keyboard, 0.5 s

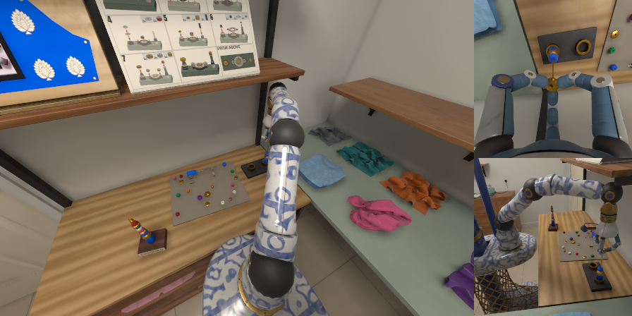R 173 515 679, 0 100 0, -97 0 24, 15, tips 0 -17 132, 13 7 131, -13 7 131. Base. Camera 1501, 0 69 72, 100 0 0

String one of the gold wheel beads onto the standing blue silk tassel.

> d1 f7 s4 x15
